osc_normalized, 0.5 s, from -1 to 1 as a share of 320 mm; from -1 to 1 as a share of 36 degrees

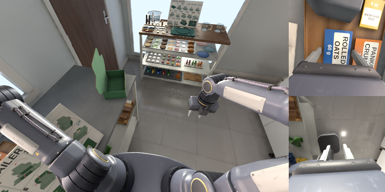R 364 -200 182, 0 0 -100, -1 -100 0, 40. L -9 704 34, -28 3 -96, 11 99 0, 101. Base. Head 8 52. Camera 46 12 704, 61 9 -79, 14 -99 0

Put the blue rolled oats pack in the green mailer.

[0.000, 0.000, 0.000, 0.000, 0.000, 0.000, 0.27, 0.000, -0.001, -0.033, 0.000, 0.000, 0.000, -0.84, 0.000, 0.000, 0.000, 0.000, 0.000]
